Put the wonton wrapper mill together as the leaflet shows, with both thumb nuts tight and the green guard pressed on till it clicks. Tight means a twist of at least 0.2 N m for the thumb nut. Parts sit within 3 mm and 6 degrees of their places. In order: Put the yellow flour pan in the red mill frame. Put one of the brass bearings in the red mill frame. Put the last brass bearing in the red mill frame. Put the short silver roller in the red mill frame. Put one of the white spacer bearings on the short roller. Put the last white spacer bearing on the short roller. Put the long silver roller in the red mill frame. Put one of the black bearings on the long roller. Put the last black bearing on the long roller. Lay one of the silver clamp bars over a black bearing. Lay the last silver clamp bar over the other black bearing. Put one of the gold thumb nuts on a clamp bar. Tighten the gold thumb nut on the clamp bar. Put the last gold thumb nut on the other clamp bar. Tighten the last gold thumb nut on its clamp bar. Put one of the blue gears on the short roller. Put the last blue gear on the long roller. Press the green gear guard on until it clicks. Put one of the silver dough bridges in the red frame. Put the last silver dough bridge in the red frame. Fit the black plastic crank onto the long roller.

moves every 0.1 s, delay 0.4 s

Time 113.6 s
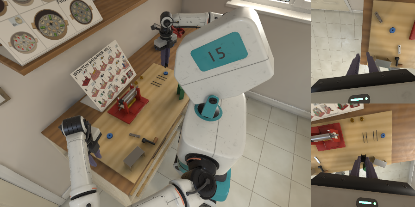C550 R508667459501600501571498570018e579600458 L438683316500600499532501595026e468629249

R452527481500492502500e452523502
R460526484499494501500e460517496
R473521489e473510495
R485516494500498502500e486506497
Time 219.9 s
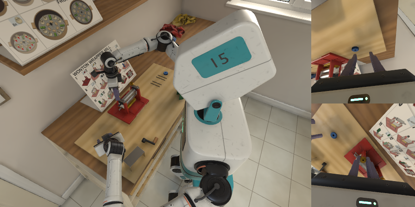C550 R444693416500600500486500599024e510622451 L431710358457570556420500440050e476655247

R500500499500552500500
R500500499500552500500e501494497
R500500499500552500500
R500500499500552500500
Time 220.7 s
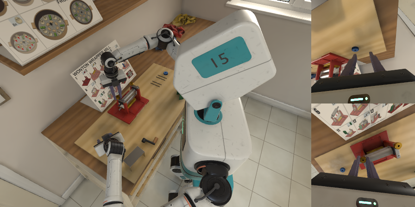C550 R444693416500600500593500537024e511617449 L431710358457570556420500440050e476655247

R500500499500553500500e500492494
R500500499500552500500
R500500499500552500500
R500500499500552500500e500499499
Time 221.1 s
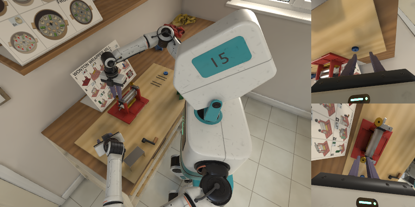C550 R444693416500600500586500449024e512613447 L431710358457570556420500440050e476655247

R501500499500552500500
R501500499499552500500e500502502
R501500499499552500500e500503503
R501500499499552500500e500502502
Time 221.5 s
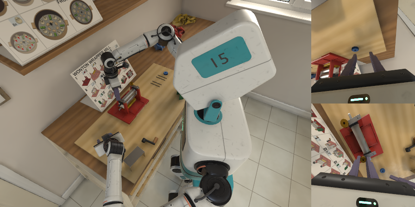C550 R444693416500600500523500403022e512610445 L431710358457570556420500440050e476655247

R501500499499552500500e500501501
R501500498499552500500e500501501
R501500498499552500500e500502502
R501500498499552500500e500500500
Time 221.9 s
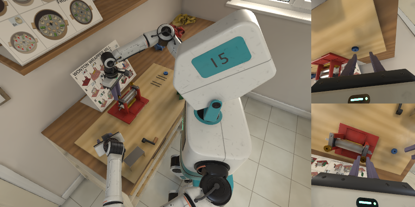C550 R444693416500600500446500416022e512610445 L431710358457570556420500440050e476655247

R500500498499552500500e500500500
R500500498499552500500e500499499
R500500498499552500500
R500500498499549500500e500495496
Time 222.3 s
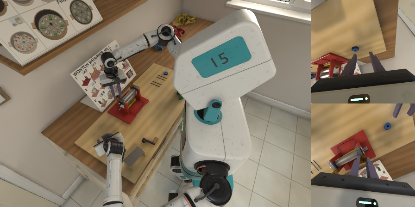C550 R444693416500600500402500481022e512610445 L431710358457571556420500440050e476655247

R500500498500542500500e499500500
R499500498500531500500
R499500498499515500500
R499500498499504500500
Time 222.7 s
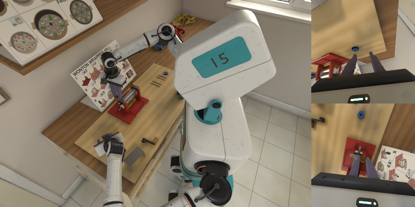C550 R445693416500600500417500556022e512608444 L431710358457570556420500440050e476655247

hold
hold
R500500500500500500500
hold
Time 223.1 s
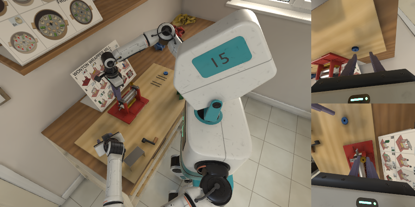C550 R445693416500600500436500577022e512608443 L431710358457570556420500440050e476655247

hold
hold
R500500500500499500515
R500500500500500500509
R500500500500500500500
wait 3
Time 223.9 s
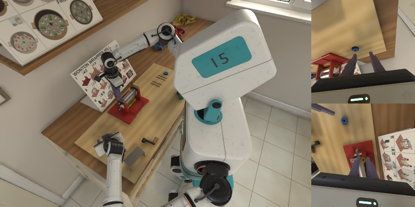C550 R445693416500600500437500578037e512608443 L431710358457570556420500440050e476655247

R500500500500496500500
R499500499499484500500
R499500499499470500500
R500501499500459500500e499509506
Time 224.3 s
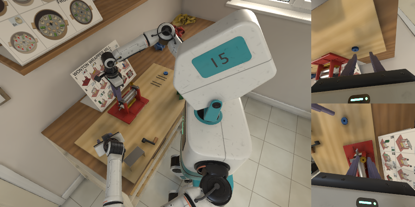C550 R445693416500600500437500577031e512608443 L431710358457570556420500440050e476655247

R500501499500452500500
R500500500500449500500
R500500501500448501500e499509507
R500500500500448501500
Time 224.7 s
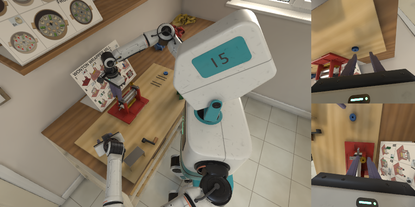C550 R444693416500600499410500545031e512610445 L431710358457570556420500440050e476655247

R500500500500448500500
R500500500500448500500e499509505
R500500500500449500500
R500500501500449500500e499509504
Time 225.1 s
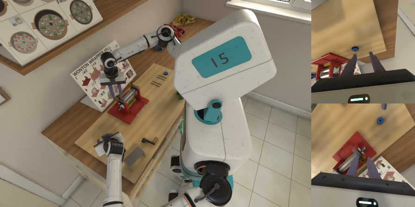C550 R444693416500600499406500467031e512614448 L431710358457570556420500440050e476655247

R500500500500449501500
R500500500500448501500
R500500500500448500500e499507503
R500501500500449500500e499503501
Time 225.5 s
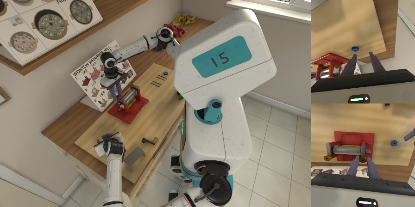C550 R444693416500600500458500409031e511618449 L431710358457570556420500440050e476655247

R500501500500449500500
R500499499500448500500
R500500500500448500500
R500500501500449500500e500498499
